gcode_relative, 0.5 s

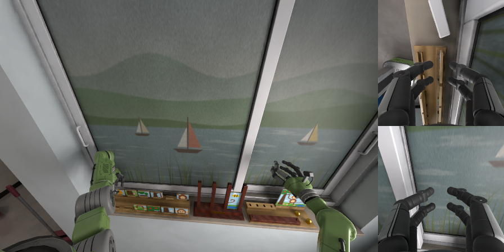R 701 -273 1263, 94 33 0, 33 -94 0, 25, tips 19 -21 146, 18 20 146, -18 20 146, -18 -20 147. L 511 620 1009, 3 1 -100, 98 20 3, 31, tips 18 24 147, 18 -23 147, -18 -23 147, -18 24 147. Base. Camera 122 27 1724, 86 25 -45, 28 -96 0

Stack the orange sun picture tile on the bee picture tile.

T1 G91 G1 X0.0 Y0.0 Z0.0 A0.0 B0.0 C0.0 S24.5
T2 G91 G1 X0.5 Y-3.1 Z0.6 A0.0 B0.0 C0.0 S31.9
